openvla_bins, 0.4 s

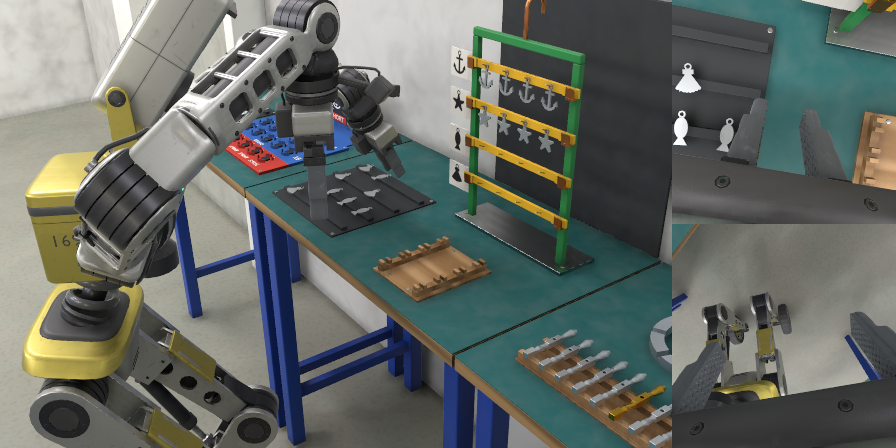R -23 -45 979, 5 88 46, 4 46 -89, 110. L 117 -115 1559, 44 66 60, 48 39 -78, 30. Base. Camera 1530, -5 -89 -46

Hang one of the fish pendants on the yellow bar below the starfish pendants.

128 128 128 128 128 128 255 97 147 155 100 108 174 70 128 128 128
